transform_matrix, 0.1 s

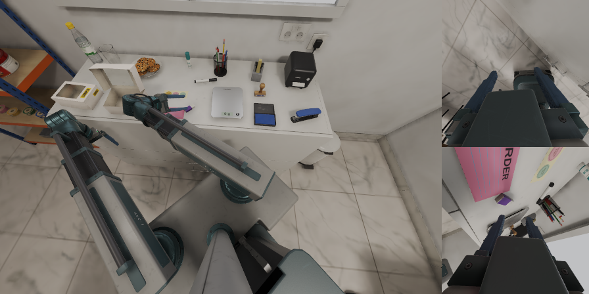R 524 -231 919, 1 -85 -53, 70 -38 61, 46. L 619 197 808, 0 0 -100, 4 -100 0, 80. Camera 9 -39 1487, 33 -28 -90, -64 -76 0
right matrix: 0.712 0.702 0.009 0.524 0.381 -0.375 -0.845 -0.231 -0.590 0.605 -0.534 0.919; gripper: 0.046
left matrix: 0.999 0.043 0.001 0.619 0.043 -0.999 0.002 0.197 0.001 -0.002 -1.000 0.808; gripper: 0.080

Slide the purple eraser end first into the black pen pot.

right matrix: 0.383 0.923 0.017 0.524 0.490 -0.188 -0.851 -0.229 -0.783 0.335 -0.525 0.921
